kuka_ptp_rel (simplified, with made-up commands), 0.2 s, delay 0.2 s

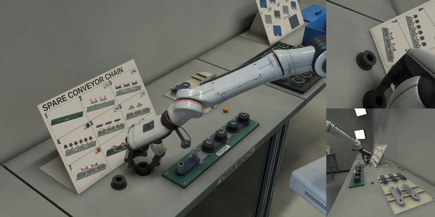R joints -65 32 84 -32 34 10, 408 655 24, 15 -8 -98, 51 86 1, 19, tips 22 38 176, 22 94 177, 9 62 94, -14 57 83, -30 58 75. Torso joints 414. Base. Camera -556 1233 968, 70 -47 -54, -54 -84 3

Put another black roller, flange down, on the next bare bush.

PTP_REL {A1 -0.25, A2 -2.12, A3 0.29, A4 -1.27, A5 2.82, A6 0.68}
GRIP(4.5)
SET_middle({middle_x 0.0, middle_y 1.2, middle_z -1.1})
SET_ring({ring_x -0.2, ring_y 1.4, ring_z -1.3})
SET_little({little_x -0.3, little_y 0.6, little_z -1.0})
